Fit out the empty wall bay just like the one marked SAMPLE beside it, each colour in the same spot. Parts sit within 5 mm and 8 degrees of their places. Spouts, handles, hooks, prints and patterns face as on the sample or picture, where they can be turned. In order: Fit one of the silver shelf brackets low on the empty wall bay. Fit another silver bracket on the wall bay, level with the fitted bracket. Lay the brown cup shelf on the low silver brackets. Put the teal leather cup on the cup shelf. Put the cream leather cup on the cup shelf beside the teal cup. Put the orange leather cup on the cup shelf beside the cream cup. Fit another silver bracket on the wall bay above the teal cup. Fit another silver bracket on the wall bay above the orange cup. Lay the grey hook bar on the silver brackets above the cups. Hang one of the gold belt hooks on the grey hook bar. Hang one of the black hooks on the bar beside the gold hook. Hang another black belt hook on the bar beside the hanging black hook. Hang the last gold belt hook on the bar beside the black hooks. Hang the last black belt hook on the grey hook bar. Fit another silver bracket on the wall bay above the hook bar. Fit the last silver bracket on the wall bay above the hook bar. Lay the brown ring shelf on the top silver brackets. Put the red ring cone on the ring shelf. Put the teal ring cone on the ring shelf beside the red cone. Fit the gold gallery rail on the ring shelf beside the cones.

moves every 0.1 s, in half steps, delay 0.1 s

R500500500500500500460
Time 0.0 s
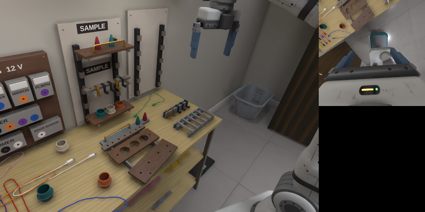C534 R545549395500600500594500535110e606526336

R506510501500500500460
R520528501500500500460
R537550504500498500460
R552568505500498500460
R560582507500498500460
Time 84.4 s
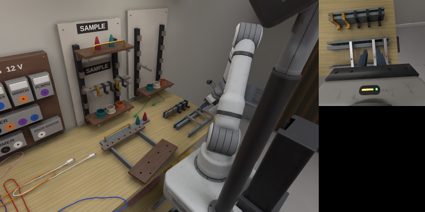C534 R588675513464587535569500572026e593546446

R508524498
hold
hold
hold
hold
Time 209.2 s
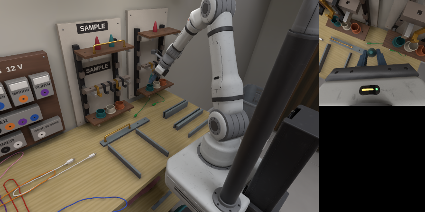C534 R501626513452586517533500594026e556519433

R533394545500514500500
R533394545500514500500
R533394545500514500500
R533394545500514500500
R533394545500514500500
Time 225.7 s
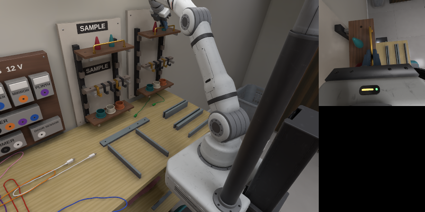C534 R517565555538581544572504431006e539535450

R500504500499500502508
hold
hold
hold
hold
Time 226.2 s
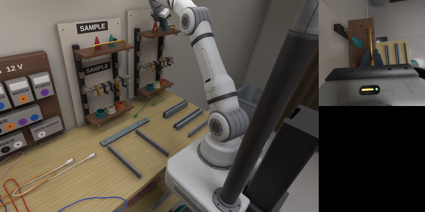C534 R517565555537582544572504431014e539535449

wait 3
R493484492
R489468483
R494460469
R510464460500500500540
R538474446500500500540
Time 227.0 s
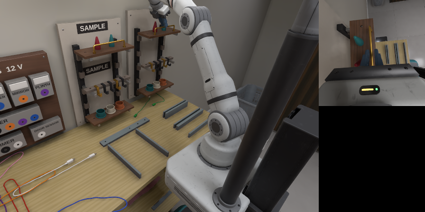C534 R516560551537582544572505431014e540531445

R563484434500500500540
R576490427500500500540
R575492429498500499540
R560494444498500499540
R541496461498502499536
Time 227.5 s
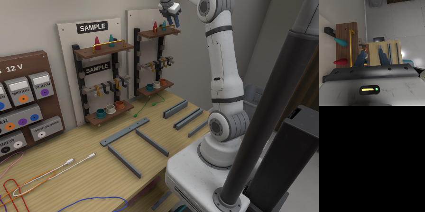C534 R531556535538582544572504431048e553516426

R522498480
hold
R500500500
hold
hold
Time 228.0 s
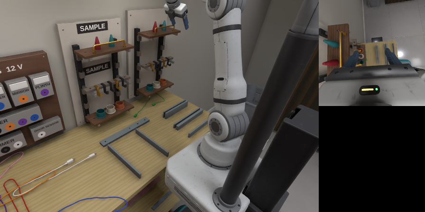C534 R536556531538582543572504430080e555515423

hold
hold
hold
hold
hold
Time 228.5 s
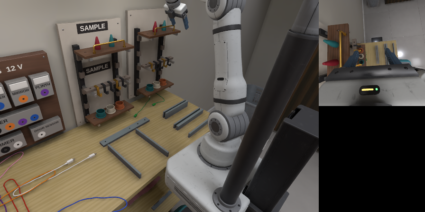C534 R535556531538582543572504430080e555515423

hold
hold
hold
hold
hold
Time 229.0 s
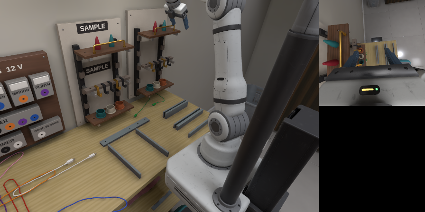C534 R535556531538582543572504430080e555515423

done
